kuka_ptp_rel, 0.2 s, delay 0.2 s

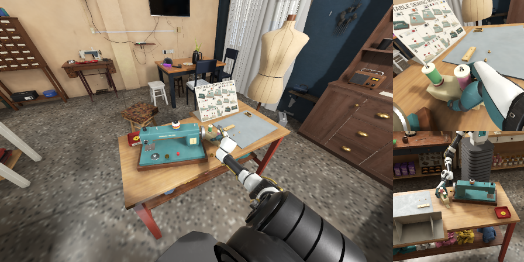R joints 6 39 69 -7 -30 120, 515 -610 50, 76 8 -65, 10 -99 0, 65, tips 15 7 124, 21 86 125, 4 88 125, -13 88 122, -28 89 109. Torso joints 351. Base. Head -39 38. Camera 74 -60 682, 58 -49 -64, -63 -77 2

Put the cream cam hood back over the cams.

PTP_REL {A1 0.06, A2 -0.03, A3 -0.05, A4 -0.01, A5 0.00, A6 -0.05}
GRIP(51.2)
SET_thumb({thumb_x 0.0, thumb_y 1.6, thumb_z 0.0})
SET_index({index_x 0.0, index_y 1.3, index_z 0.0})
SET_middle({middle_x 0.0, middle_y -3.4, middle_z 0.0})
SET_ring({ring_x 0.0, ring_y -3.4, ring_z 0.0})
SET_little({little_x 0.0, little_y 4.6, little_z 0.3})
